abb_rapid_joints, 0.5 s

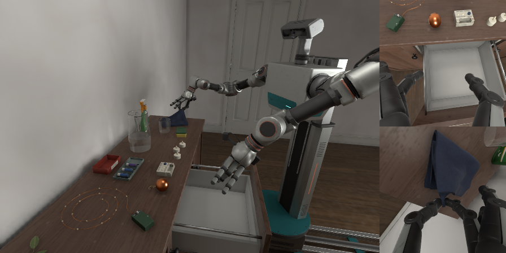R joints 26 60 -23 112 58 -77 5, 615 -468 887, 48 10 -87, 78 41 48, 0, tips 0 -9 146, 23 78 145, 0 8 147, -23 86 142. L joints -41 124 12 116 86 -15 110, 614 406 916, 49 -30 -82, -52 -85 0, 85, tips 0 56 145, 23 -103 129, 0 -47 146, -23 -102 129. Torso joints 647. Base. Camera 873 1002 1343, -20 -91 -37, -98 21 2
T_ROB_R: MoveAbsJ [26.3,60.3,-22.7,111.8,57.7,-77.4,5.2], vmax, fine, tool0;
T_ROB_R: g_MoveTo 0.0;
T_ROB_R: Set_thumb [0.0,-9.3,145.6];
T_ROB_R: Set_index [23.0,77.7,144.9];
T_ROB_R: Set_middle [0.0,8.4,147.5];
T_ROB_R: Set_ring [-23.0,85.7,142.1];
T_ROB_L: MoveAbsJ [-41.3,123.7,11.9,116.3,86.1,-15.2,109.8], vmax, fine, tool0;
T_ROB_L: g_MoveTo 85.4;
T_ROB_L: Set_thumb [0.0,56.0,145.1];
T_ROB_L: Set_index [23.0,-102.7,129.1];
T_ROB_L: Set_middle [0.0,-47.2,146.3];
T_ROB_L: Set_ring [-23.0,-102.3,129.4];
Set_torso [647.3];
Set_base [0.0,0.0,0.0];

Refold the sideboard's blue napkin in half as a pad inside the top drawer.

T_ROB_R: MoveAbsJ [32.9,63.2,-24.7,111.7,65.8,-80.1,-15.9], vmax, fine, tool0;
T_ROB_R: Set_thumb [0.0,23.6,123.9];
T_ROB_R: Set_index [23.0,77.6,144.9];
T_ROB_R: Set_middle [0.0,-38.6,109.2];
T_ROB_R: Set_ring [-23.0,89.2,139.6];
T_ROB_L: MoveAbsJ [-41.3,123.7,11.9,116.3,86.2,-15.2,109.8], vmax, fine, tool0;
T_ROB_L: g_MoveTo 50.1;
T_ROB_L: Set_thumb [0.0,41.0,145.2];
T_ROB_L: Set_index [23.0,-102.7,129.3];
T_ROB_L: Set_middle [0.0,-24.2,146.4];
